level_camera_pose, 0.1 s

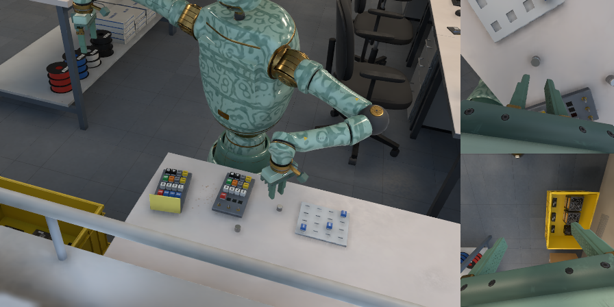R -474 763 1492, 0 100 0, -5 0 -100, 110. L 219 1006 997, 4 100 5, -82 6 -56, 27. Base. Camera 1817, 4 65 76, 100 -7 0
R381691623500600500495500400110 L555751499504600505418506444027 B500500500

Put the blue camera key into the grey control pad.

L568752497504600501408504462027
